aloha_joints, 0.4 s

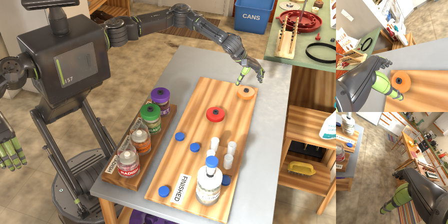R joints 53 83 -12 128 87 -97 39, 359 -350 281, 0 0 -100, 100 0 0, 96, tips 15 -12 123, 21 106 124, 4 106 125, -13 107 122, -28 104 102. L joints 93 82 -98 83 56 -70 71, 462 631 95, 0 0 -100, -47 -88 0, 95, tips 15 8 124, 21 -102 126, 4 -102 125, -13 -103 122, -28 -100 104. Torso joints 376. Base. Camera 1112 -414 991, -56 48 -68, 65 76 0
[1.625, 1.423, -1.713, 1.440, 0.982, -1.221, 1.238, 0.99, 0.015, 0.008, 0.124, 0.021, -0.102, 0.126, 0.004, -0.102, 0.125, -0.013, -0.103, 0.122, -0.028, -0.100, 0.104, 0.921, 1.450, -0.204, 2.227, 1.524, -1.700, 0.682, 1.00, 0.015, -0.012, 0.123, 0.021, 0.106, 0.124, 0.004, 0.106, 0.125, -0.013, 0.107, 0.122, -0.028, 0.104, 0.102, 0.376, 0.000, 0.000, 0.000]

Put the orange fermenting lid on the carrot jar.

[1.589, 1.377, -1.733, 1.406, 0.957, -1.258, 1.392, 0.99, 0.015, 0.009, 0.125, 0.021, -0.102, 0.125, 0.004, -0.102, 0.125, -0.013, -0.103, 0.122, -0.028, -0.101, 0.104, 0.909, 1.459, -0.201, 2.230, 1.525, -1.687, 0.683, 1.00, 0.015, -0.012, 0.123, 0.021, 0.106, 0.124, 0.004, 0.106, 0.125, -0.013, 0.107, 0.122, -0.028, 0.104, 0.102, 0.378, 0.000, 0.000, 0.000]
